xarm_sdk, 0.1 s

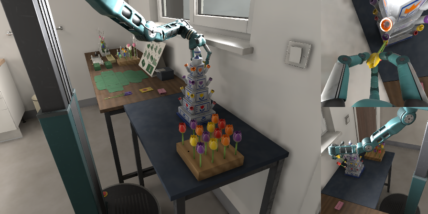R 609 181 267, 19 -34 -92, -66 65 -37, 27, tips 0 -22 152, 19 11 152, -18 11 153. Base. Camera 138 -882 608, 18 87 -46, 97 -23 -7
arm.set_servo_cartesian([608.7, 181.5, 267.0, -157.9, -5.9, -137.1])
arm.set_gripper_position(154)
arm.move_thumb(0.0, -22.3, 152.3)
arm.move_index(18.7, 10.8, 152.3)
arm.move_middle(-18.3, 10.6, 152.6)
base.move(0.0, 0.0, 0.0)

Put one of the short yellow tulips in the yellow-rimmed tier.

arm.set_servo_cartesian([607.6, 179.0, 255.5, -157.6, -7.4, -137.1])
arm.set_gripper_position(68)
arm.move_thumb(0.0, -21.5, 152.0)
arm.move_index(16.0, 9.0, 151.1)
arm.move_middle(-15.2, 9.1, 151.4)
base.move(-0.1, 0.0, 0.0)
